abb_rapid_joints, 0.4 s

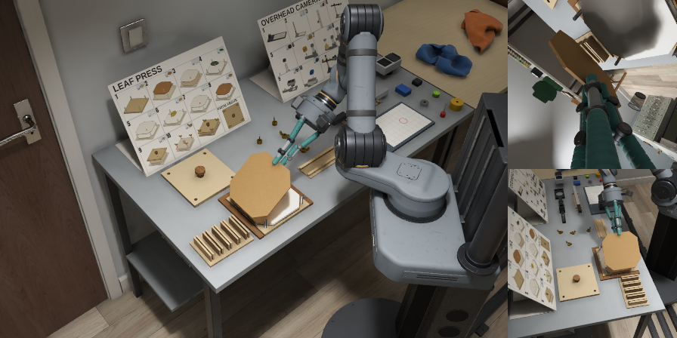R joints 23 61 33 133 24 74 -98, 402 -167 961, 57 57 -60, -43 -42 -80, 8. Torso joints 757. Base. Camera 376 953 2057, 6 -70 -71, -100 -9 1
MoveAbsJ [22.9,61.1,33.3,133.2,24.2,73.6,-98.3], vmax, fine, tool0;
g_MoveTo 8.4;
Set_torso [757.3];
Set_base [0.0,0.0,0.0];

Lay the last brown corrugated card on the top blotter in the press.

MoveAbsJ [34.8,56.6,53.3,121.2,17.6,83.5,-109.9], vmax, fine, tool0;
g_MoveTo 0.0;
Set_base [-0.1,0.0,0.0];
